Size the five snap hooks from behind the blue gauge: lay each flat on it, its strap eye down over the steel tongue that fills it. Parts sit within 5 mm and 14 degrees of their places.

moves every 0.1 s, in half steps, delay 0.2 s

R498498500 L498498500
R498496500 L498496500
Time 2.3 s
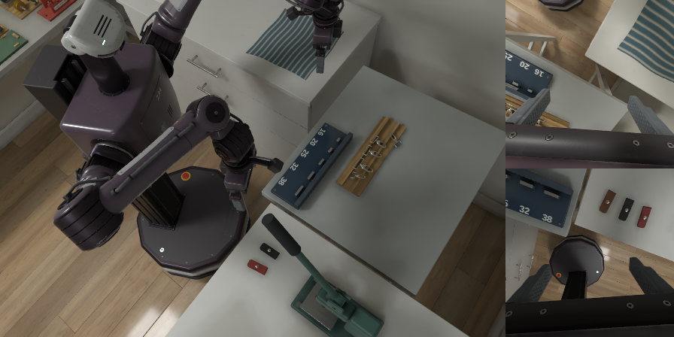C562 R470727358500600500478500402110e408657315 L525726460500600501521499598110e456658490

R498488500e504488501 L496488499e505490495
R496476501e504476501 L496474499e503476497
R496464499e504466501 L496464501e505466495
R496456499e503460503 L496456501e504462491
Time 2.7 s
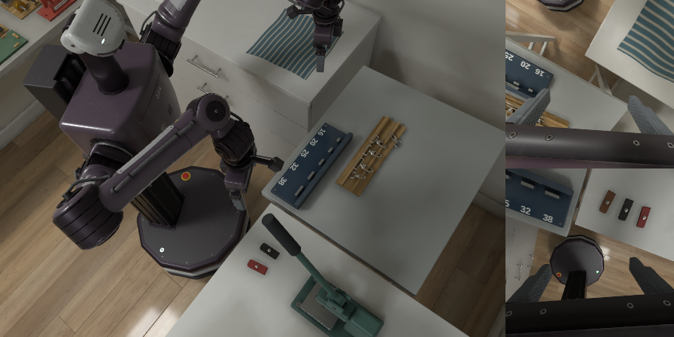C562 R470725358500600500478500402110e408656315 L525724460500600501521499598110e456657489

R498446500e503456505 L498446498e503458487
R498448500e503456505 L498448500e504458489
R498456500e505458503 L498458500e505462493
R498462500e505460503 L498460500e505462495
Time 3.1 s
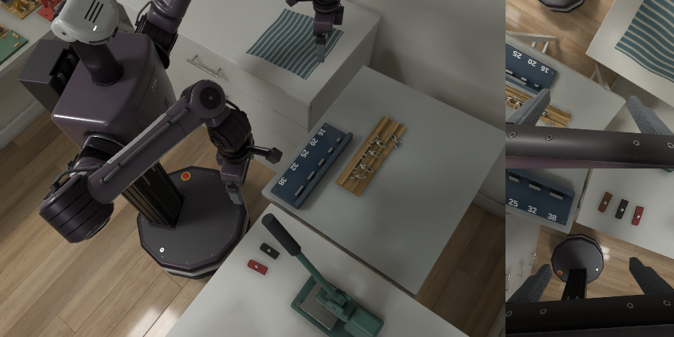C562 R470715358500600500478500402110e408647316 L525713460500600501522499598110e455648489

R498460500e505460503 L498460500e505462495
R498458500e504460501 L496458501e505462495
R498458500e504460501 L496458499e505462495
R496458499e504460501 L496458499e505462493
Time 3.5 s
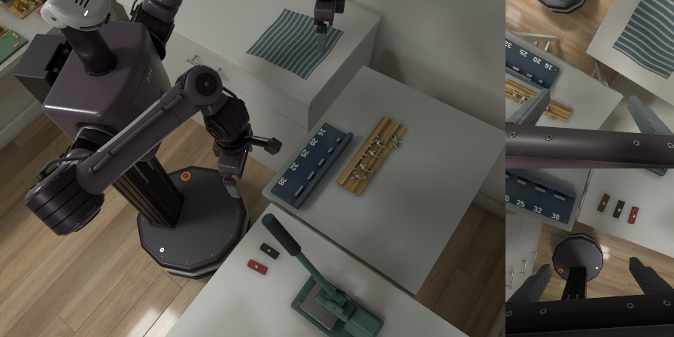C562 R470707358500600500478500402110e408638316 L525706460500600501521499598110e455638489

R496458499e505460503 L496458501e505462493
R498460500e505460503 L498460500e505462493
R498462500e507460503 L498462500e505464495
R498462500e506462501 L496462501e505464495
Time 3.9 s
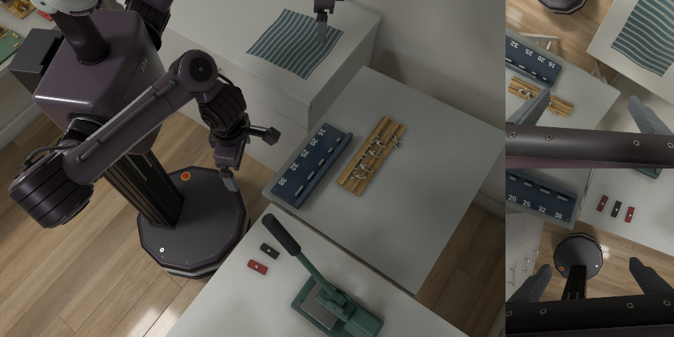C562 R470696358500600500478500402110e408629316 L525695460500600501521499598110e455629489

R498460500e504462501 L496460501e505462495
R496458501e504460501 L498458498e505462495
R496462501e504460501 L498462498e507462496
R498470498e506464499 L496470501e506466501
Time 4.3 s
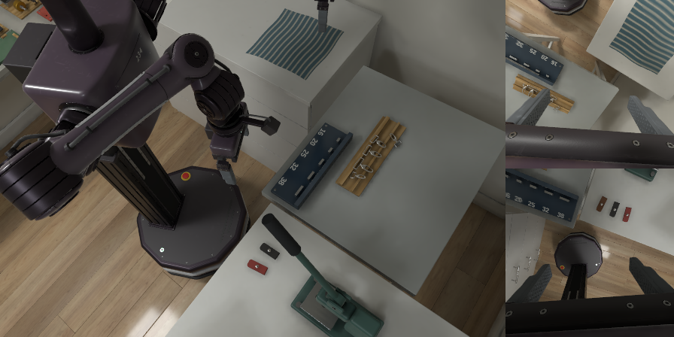C562 R470688358500600500478500402110e408620316 L525687460500600501521499598110e455620489

R498482498e506478501 L496482501e506478499
hold
hold
hold
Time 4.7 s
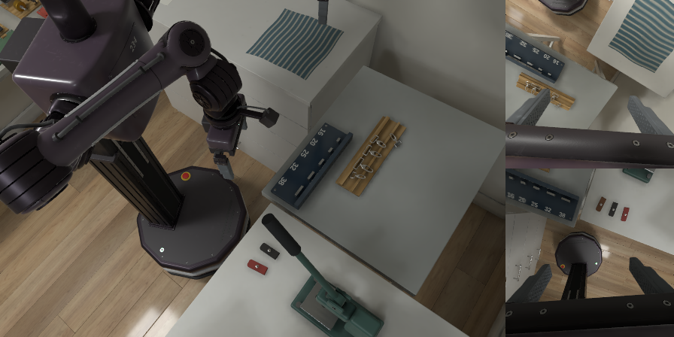C562 R470682358500600500478500402110e408612315 L525681460500600501522499598110e456613490

R496496501
hold
L496496501 B500501498
B500504489
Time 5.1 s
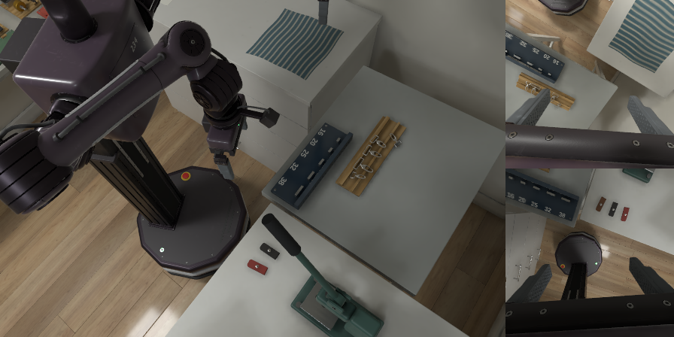C562 R470682358500600500478500402110e408612315 L525681460500600501521499598110e456613490

B500510474
B499516458
B499521445
B500524438
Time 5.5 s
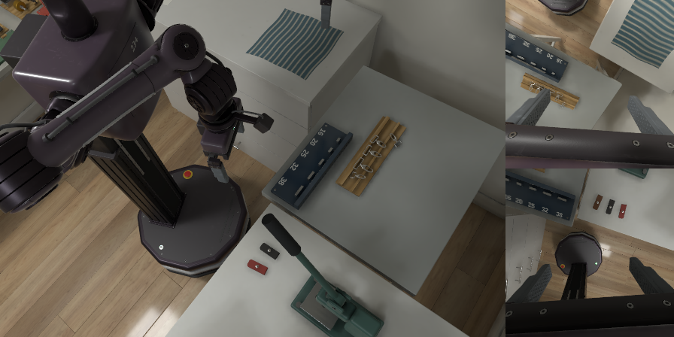C562 R467682356500600500473500404110e405612316 L528681454500600501527499596110e459613489

B500524436
B499523439
B499520447
B500515460
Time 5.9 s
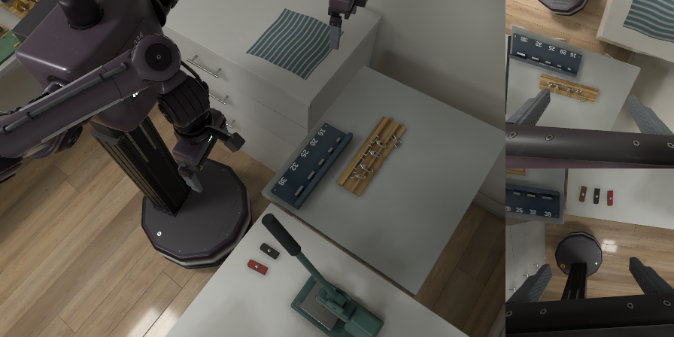C562 R457682351500600500457500410110e388612323 L534681438500600501543499590110e472613482

B500508477
B501503490
B505501487
B512501471
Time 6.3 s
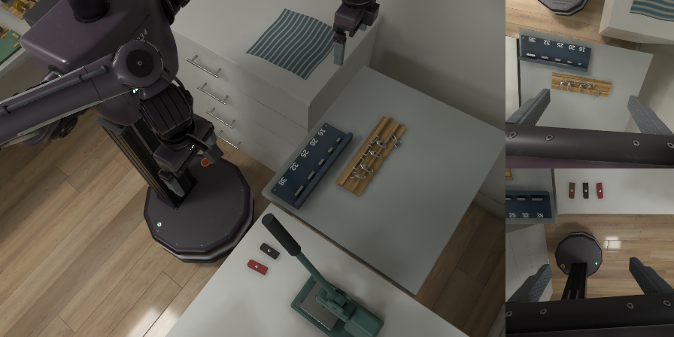C562 R450682349500600500446500416110e377612329 L536681425500600501554499584110e481613476

B518502455
B522503444
B525503437
B525503436
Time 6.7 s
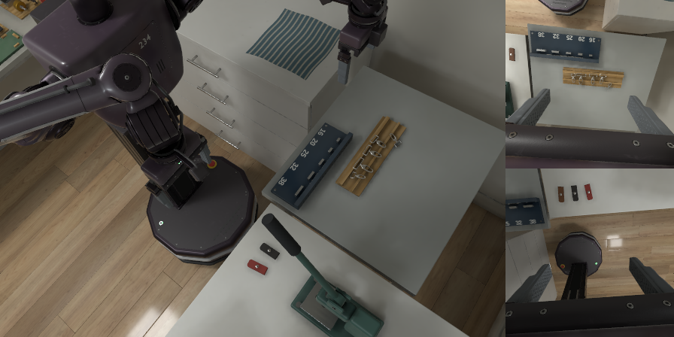C562 R446682342500600500439500421110e372612328 L538681410500600501561499580110e488613466

B523503441
B519503451
B513502465
B506501482
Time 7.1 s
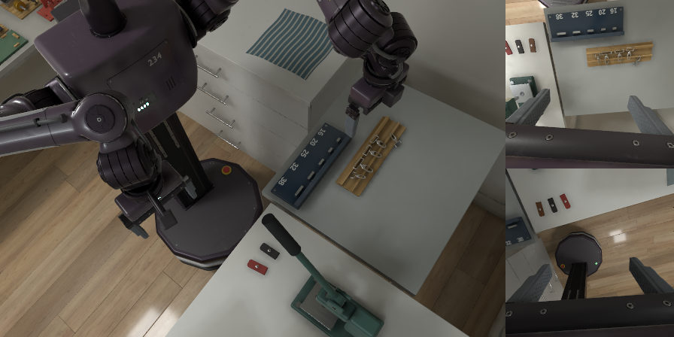C562 R436682323500600500424500435110e361612327 L541681371500600501576499565110e501613440

hold
hold
hold
hold
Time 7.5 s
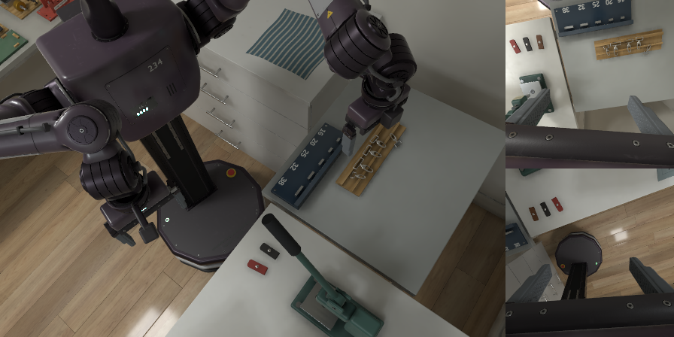C562 R432682321500600500421500439110e356612327 L539681363501600501579499561110e505612431

hold
hold
hold
hold
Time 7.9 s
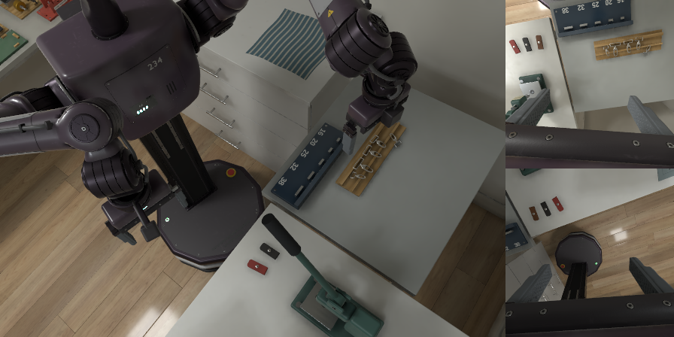C562 R432682321500600500421500439110e357612327 L539681363500600501579499561110e505613431

hold
L498500503500500500460
L501504506500500500460
L504512514500498500460e502500504
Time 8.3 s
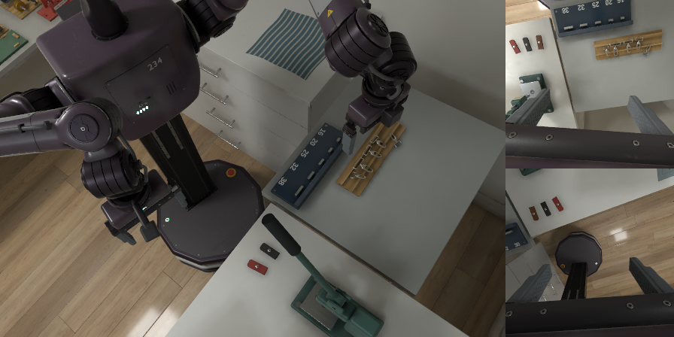C562 R432682321500600500421500439110e357612327 L539681364501600501579499561110e505613431

L515532532500494500500e511504524
L526554551500490500500e531520542
L533582564498488499460e546540554
L537608572498486499460e556558559
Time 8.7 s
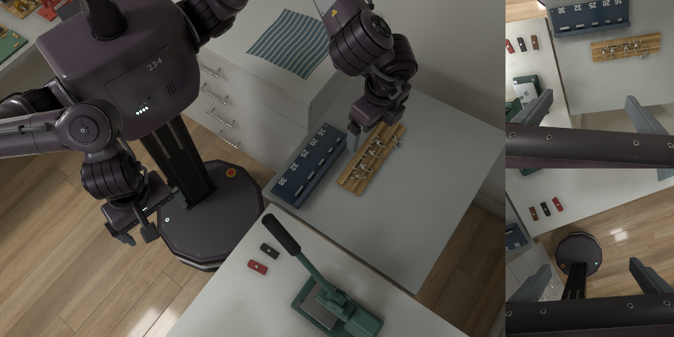C562 R432682321500600500421500439110e357612327 L541685367500600501578499563101e506613434

L539624574500484500460e555572556
L538628571500486500471e550578550
L537624570500486500500e544584550
L535612568498486499500e539594551
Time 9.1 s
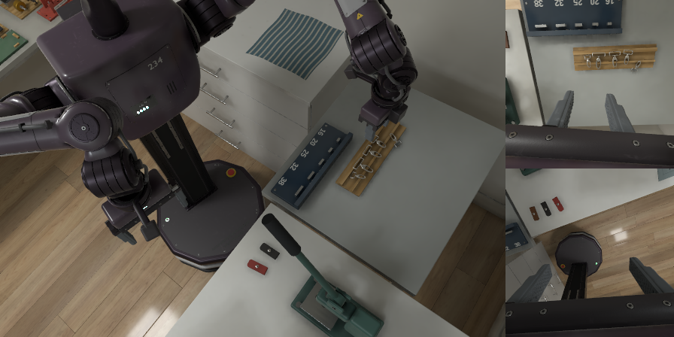C562 R432682321500600500421500439110e357612327 L551712384500600501569499572037e517625448

L532590566500488497500e527586544
L528566558501488498500e512558533
L517536536e506532515
L506514518500496500500
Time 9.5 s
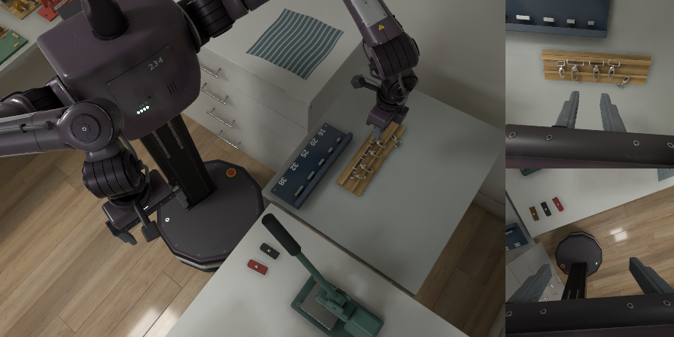C562 R432682321500600500421500439110e357612327 L559735399500600501562499578029e525644461

hold
L497498500
hold
hold
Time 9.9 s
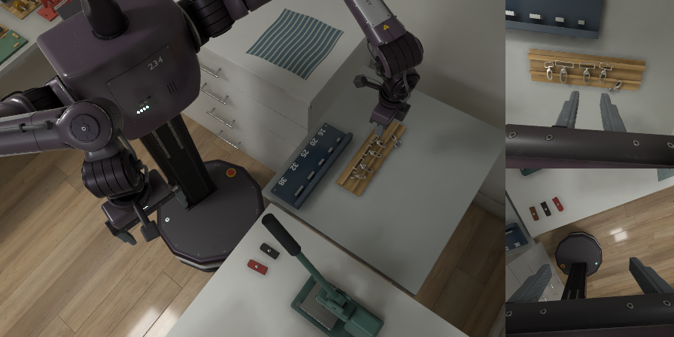C562 R432682321500600500421500439110e357612327 L561739402500600501560499580029e526649464

hold
hold
L494496501
L493494499
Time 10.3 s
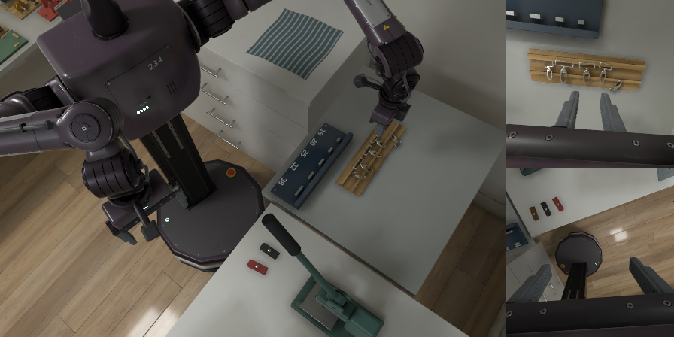C562 R432682321500600500421500439110e357612327 L561739402500600501560499580029e526649464

L494496501
hold
hold
L497516500500500500503e504512495
L497542500498498499500e507524491
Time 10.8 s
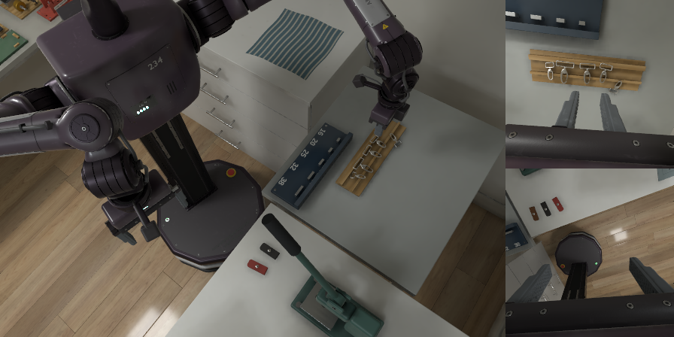C562 R432682321500600500421500439110e357612327 L561738402500600501560499580029e526649464

L497578500500496500500e511542486
L497602500500494500500e512550481
L499588502501494498496e509542482
L499552502
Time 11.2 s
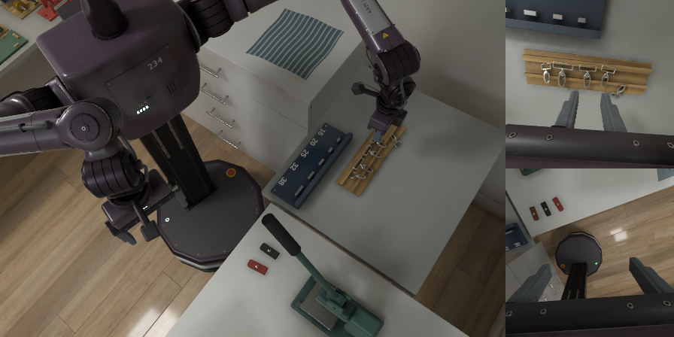C562 R432682321500600500421500439110e357612327 L561748402500600501559499581032e527654463

L497522500498498499500
L494504501498500499506
hold
hold
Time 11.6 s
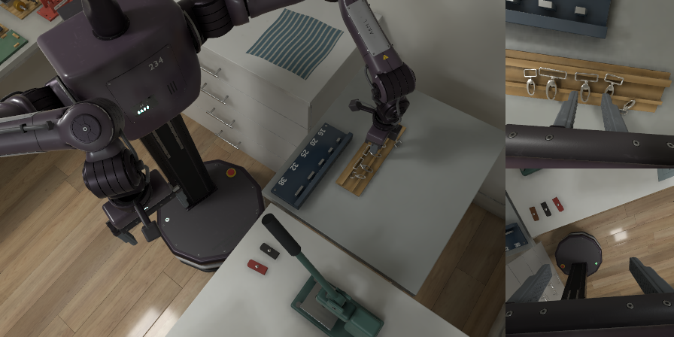C562 R432682321500600500421500439110e357612327 L561762402500600501556499583032e528661461

hold
hold
hold
L497502498
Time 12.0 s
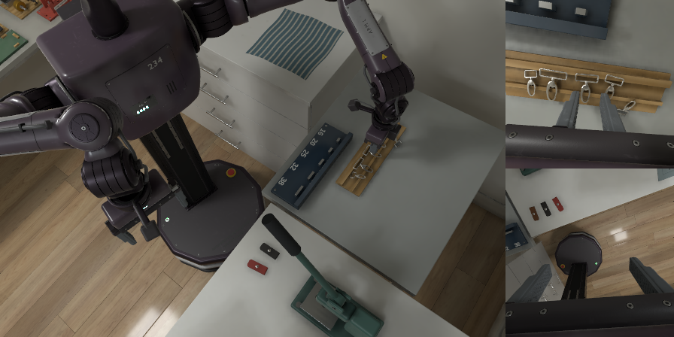C562 R432682321500600500421500439110e357612327 L561762402501600501557499582028e528661461

L495508496
L497520495e504518485
L497528495500500500497e504522485
L497526498
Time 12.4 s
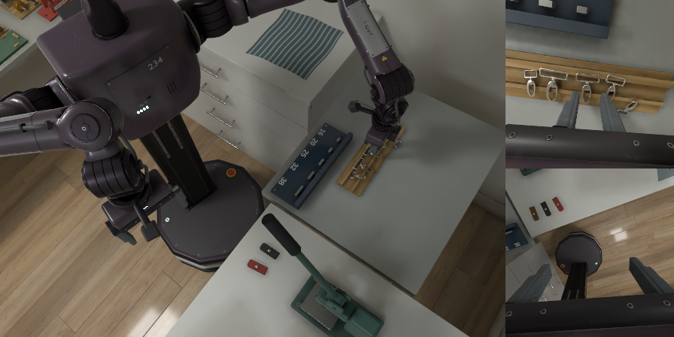C562 R432682321500600500421500439110e357612327 L561763401501600501557499582028e529661460

L497516500
L497510500
L496506502
L497502500500500500497
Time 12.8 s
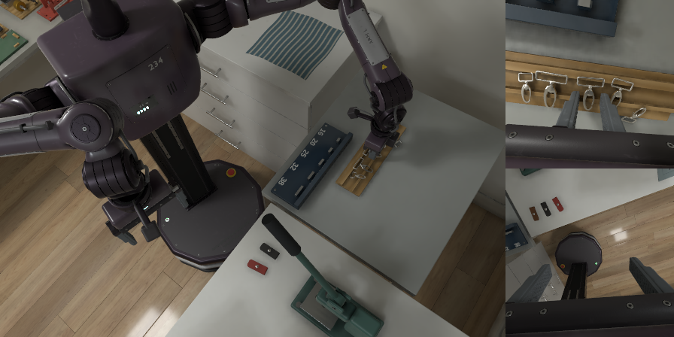C562 R432682321500600500421500439110e357612327 L560769400500600501557499582028e529664458

hold
L497498500500500500497
hold
L497498500500500500497
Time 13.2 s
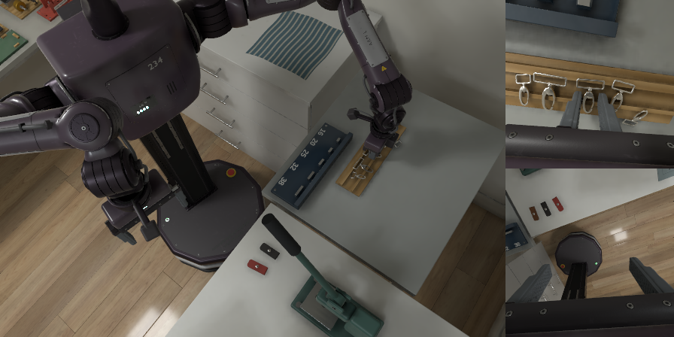C562 R432682321500600500421500439110e357612327 L560770401500600501557499582022e529665458

hold
L497498500500500497497
hold
L497498500500500500497
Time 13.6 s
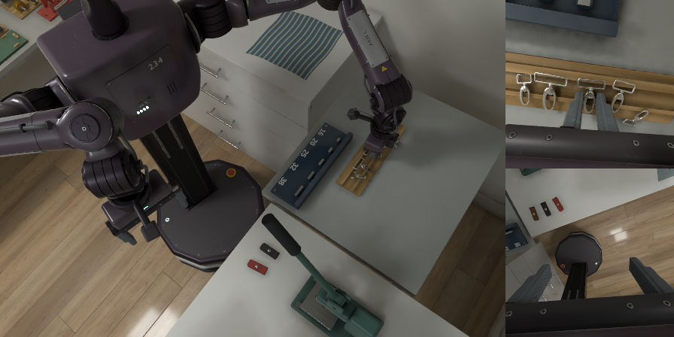C562 R432682321500600500421500439110e357612327 L560770400500600501557499582017e529665458

hold
L497490500500500500497
L497480500
L496456502500502500497
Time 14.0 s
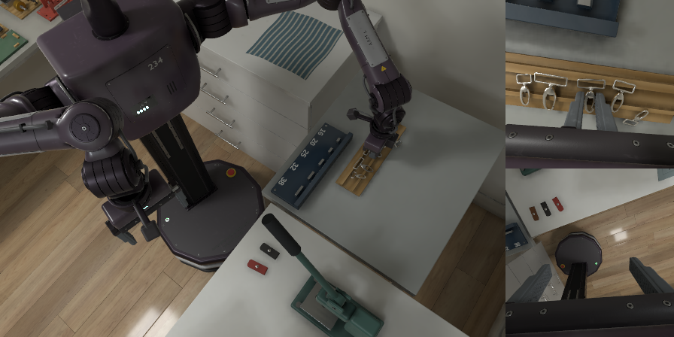C562 R432682321500600500421500439110e357612327 L560770400501600501557499582015e529665458

L496438502
L492438501500508500497
L486450499500518500500
L477470494502534501500
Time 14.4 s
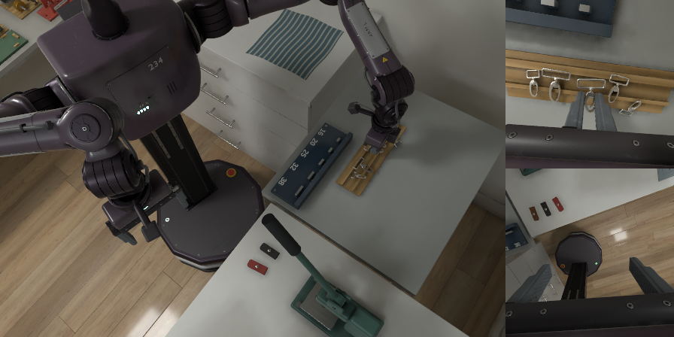C562 R432682321500600500421500439110e357612327 L560762400501600501557499582014e528662461

L466488491502552501500e501488493
L456496491500570500500e500488497
L449498490500586500500e500492497
L443498491500592500500e500492497
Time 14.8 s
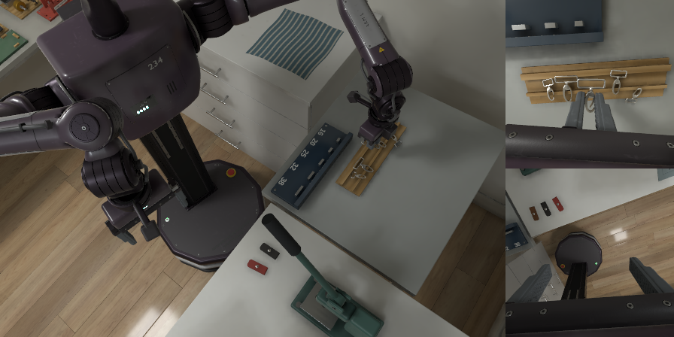C562 R432682321500600500421500439110e357612327 L556755399500600501577499564013e528660463

L440498489500596500500
L440498489500598500500
L440498489500598500500
L441498487500598500500e501490488
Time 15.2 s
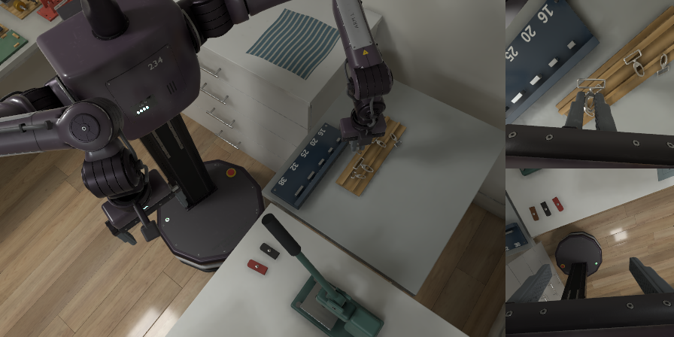C562 R432682321500600500421500439110e357612327 L544755397500600501600500500013e528658464

L441498487500598500500e502486481
L442498490500598500500e502488478
L442500490500598500500e503490477
L439500490500596500500e503490474
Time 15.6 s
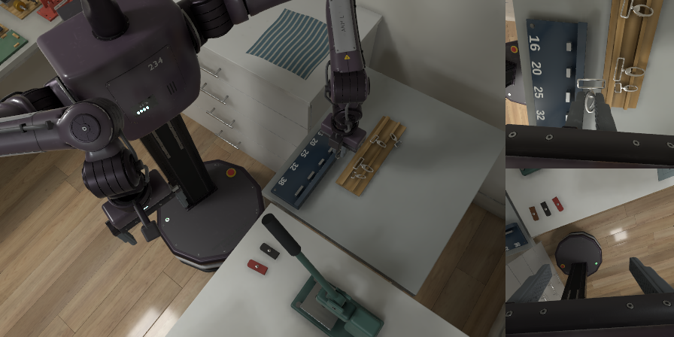C562 R432682321500600500421500439110e357612327 L532755394501600501572500431013e528656462

L440500489500596500500e502492471
L445502490500594500500e502504471
L446502491500590500500e504506475
L453506491499576502500e503500474
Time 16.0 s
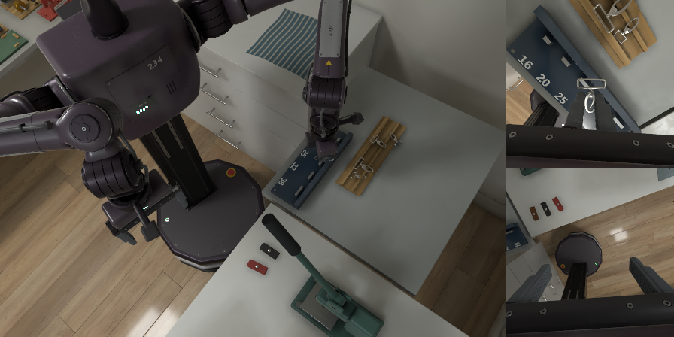C562 R432682321500600500421500439110e357612327 L519755392501600501505501400013e528654458

L464508494499560502500
L475506496500540500500
L483504499500524500500e501508486
L492502501500512500500e502514497
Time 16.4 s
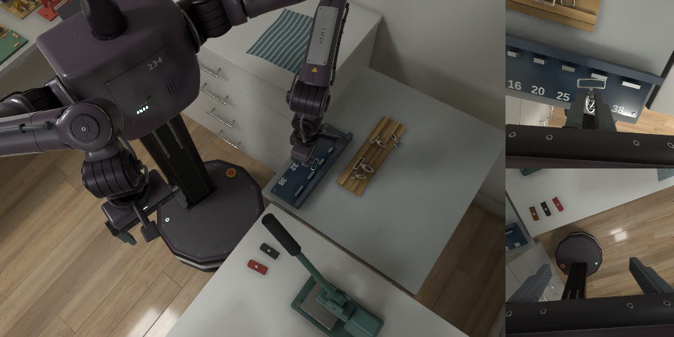C562 R432682321500600500421500439110e357612327 L509757390500600500448501414013e529655453

hold
hold
hold
hold
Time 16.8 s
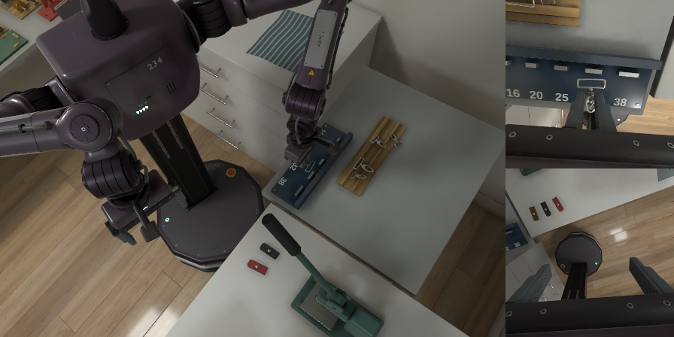C562 R432682321500600500421500439110e357612327 L507758389500600501439501421013e529656452

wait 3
L500500500
hold
hold
L496498502
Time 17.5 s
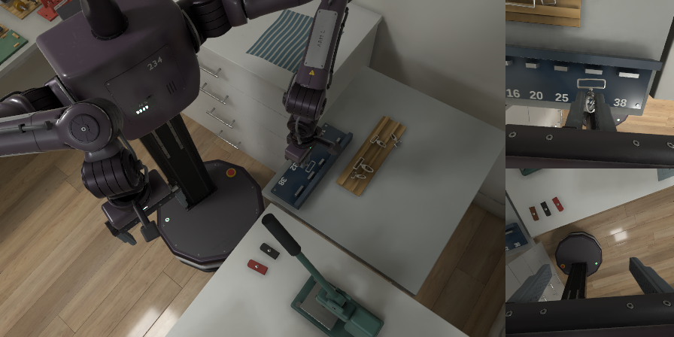C562 R432682321500600500421500439110e357612327 L507758389500600501439501421013e529656452

hold
L498502499500502500500
L500506497500504500500
L500516497500506500500
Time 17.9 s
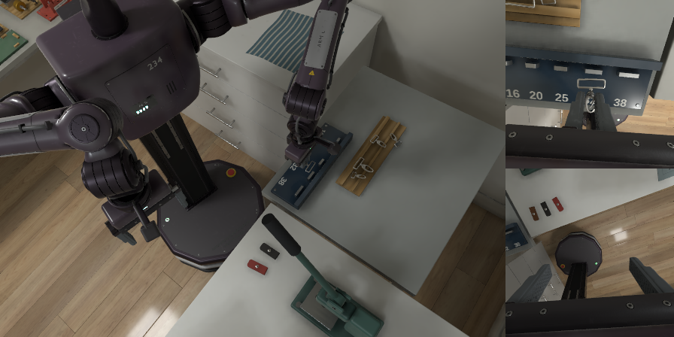C562 R432682321500600500421500439110e357612327 L507758389500600501439501421013e529656452

L501526496500508500500
L500528497
L497528500e501524488
L499522502e501526493
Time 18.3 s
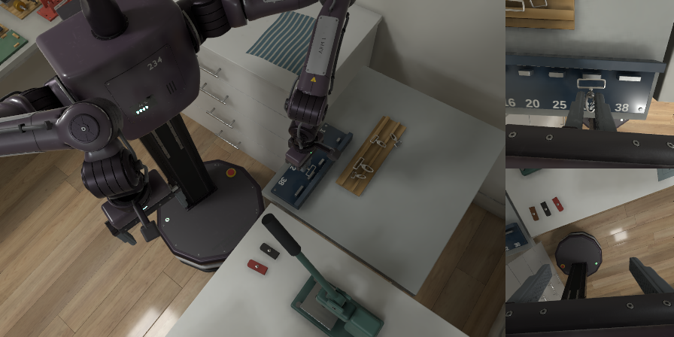C562 R432682321500600500421500439110e357612327 L508762388500600501435501424013e529658450

L499514502e501520498
L499510502
L499512502
L499514502
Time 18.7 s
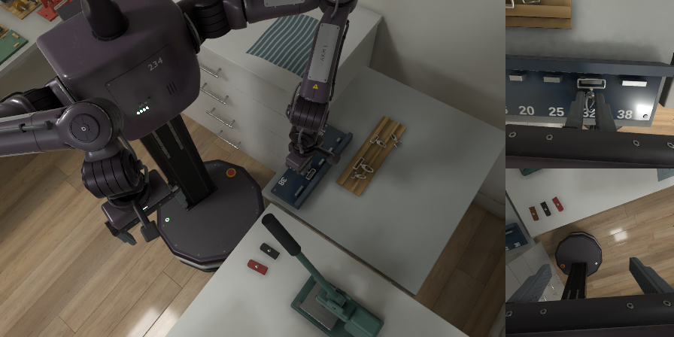C562 R432682321500600500421500439110e357612327 L508767388500600501435501424013e530662449

L497512500
L497508500
hold
hold
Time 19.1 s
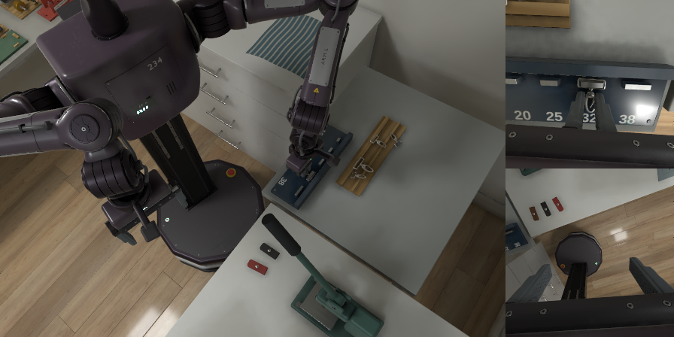C562 R432682321500600500421500439110e357612327 L508770388500600501435501424013e530664448

hold
L499498502501500498511
hold
hold
hold
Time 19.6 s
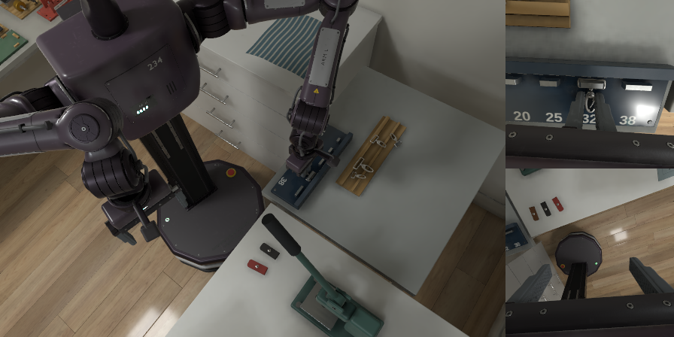C562 R432682321500600500421500439110e357612327 L508770388500600501435501424013e530664448

hold
hold
hold
hold
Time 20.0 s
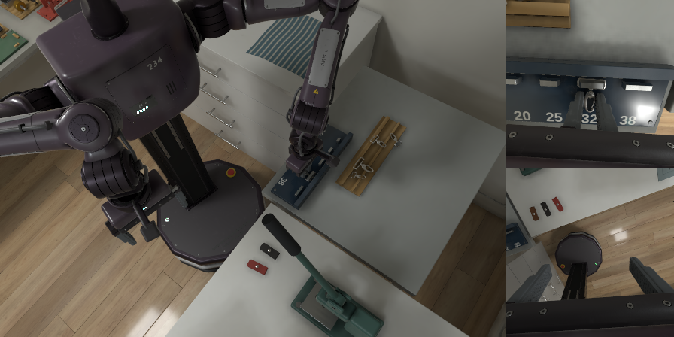C562 R432682321500600500421500439110e357612327 L508770388501600501435501424023e530664448

L497496500
L497492500
L499480502
L499462502
L509456505
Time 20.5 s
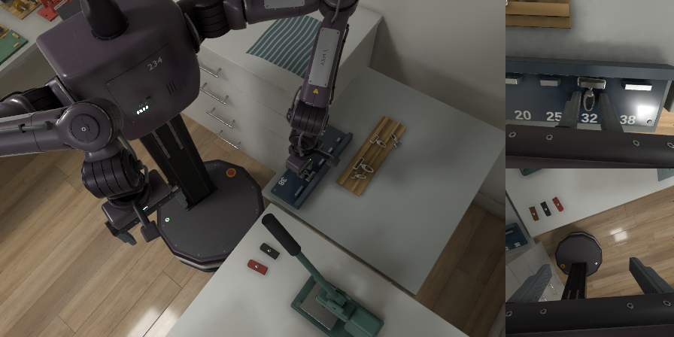C562 R432682321500600500421500439110e357612327 L508770388501600501435501424024e530664448

L526462513499502502500
L550472521
L579486529502502501500
L600496538503502502500
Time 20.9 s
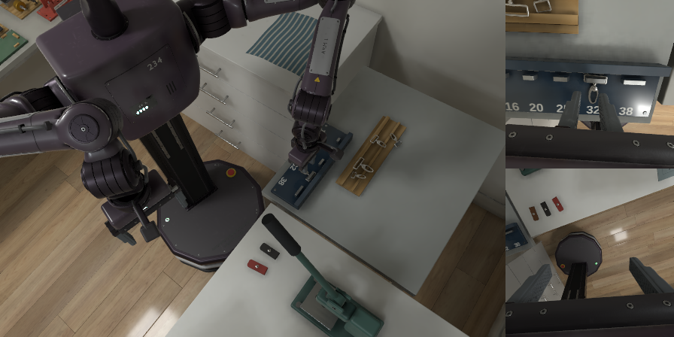C562 R432682321500600500421500439110e357612327 L510762389501600501435501424024e529661453

L609498542503502502500e494496533
L609498542503502502500e496496518
L610496541502502501500e498496506
L609500542502504501500
